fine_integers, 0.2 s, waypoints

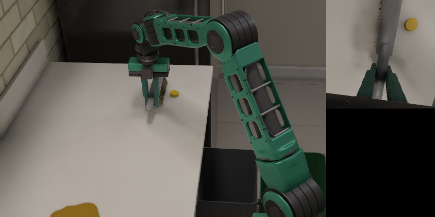R 700 -514 45, 0 0 -100, -100 0 0, 22. Camera 395 964 1083, 15 -80 -58, -99 -14 -6
69997,-51357,4527,22213,-22150,-16,2171

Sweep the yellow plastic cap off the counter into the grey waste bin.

69658,-51370,4634,22279,-22091,-35,1
